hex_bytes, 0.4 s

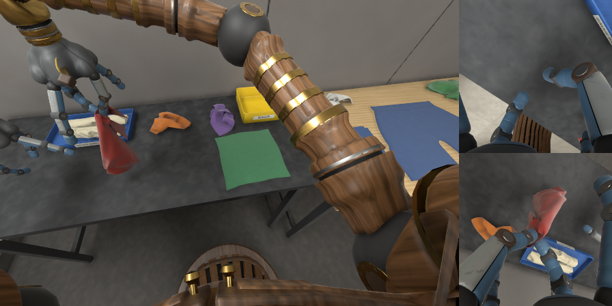R -373 341 400, 0 100 -1, -99 0 17, 0, tips 0 -9 179, 116 0 177, 0 10 179, -119 0 176. L -682 509 330, 0 100 0, -17 0 99, 40, tips 0 30 179, 146 0 157, 0 -30 179, -146 0 158. Base. Head -10 54. Camera 649, 0 81 59, 100 0 0

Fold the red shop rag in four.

81A8B470D800800800FFF800800800800800800800800800800800800800800800800800800CAE800800800800800800800800800800800800800800800800800
